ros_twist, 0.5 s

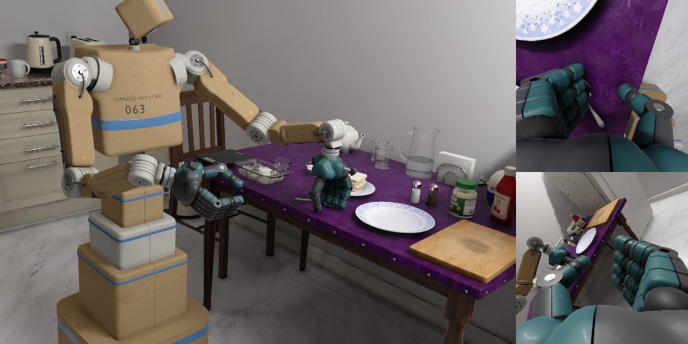R 654 -47 178, 56 79 -25, 47 -56 -69, 44, tips 0 -36 180, 43 33 183, 14 33 183, -14 33 183, -43 33 183. L 609 433 32, -1 2 -100, 7 -100 -2, 62, tips 0 46 180, 43 -43 184, 14 -43 184, -14 -43 184, -43 -43 184. Camera 1826 -1061 765, -69 65 -32, 67 74 6

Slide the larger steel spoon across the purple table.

right_twist: {linear: {x: 0.000, y: 0.000, z: 0.000}, angular: {x: 0.00, y: 0.00, z: 0.00}}
right_gripper: {position: 0.045}
right_thumb: {thumb_x: 0.000, thumb_y: 0.000, thumb_z: 0.000}
right_index: {index_x: 0.000, index_y: 0.000, index_z: 0.000}
right_middle: {middle_x: 0.000, middle_y: 0.000, middle_z: 0.000}
right_ring: {ring_x: 0.000, ring_y: 0.000, ring_z: 0.000}
right_little: {little_x: 0.000, little_y: 0.000, little_z: 0.000}
left_twist: {linear: {x: 0.058, y: -0.011, z: 0.002}, angular: {x: -0.04, y: -0.01, z: 0.60}}
left_gripper: {position: 0.062}
left_thumb: {thumb_x: 0.000, thumb_y: 0.000, thumb_z: 0.000}
left_index: {index_x: 0.000, index_y: 0.000, index_z: 0.000}
left_middle: {middle_x: 0.000, middle_y: 0.000, middle_z: 0.000}
left_ring: {ring_x: 0.000, ring_y: 0.000, ring_z: 0.000}
left_little: {little_x: 0.000, little_y: 0.000, little_z: 0.000}
